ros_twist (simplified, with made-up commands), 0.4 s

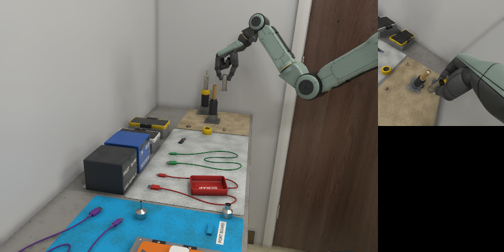R 720 -235 201, 0 0 -100, 100 5 0, 5, tips 20 39 148, 22 73 150, 8 54 76, -13 51 67. Camera 408 1090 461, 32 -88 -35, -94 -35 4

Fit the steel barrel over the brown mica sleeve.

twist: {linear: {x: 0.069, y: 0.103, z: 0.117}, angular: {x: 0.00, y: -0.02, z: 0.00}}
gripper: {position: 0.000}
thumb: {thumb_x: 0.000, thumb_y: 0.000, thumb_z: 0.000}
index: {index_x: 0.000, index_y: 0.000, index_z: 0.000}
middle: {middle_x: 0.000, middle_y: 0.000, middle_z: 0.000}
ring: {ring_x: 0.000, ring_y: 0.000, ring_z: 0.000}
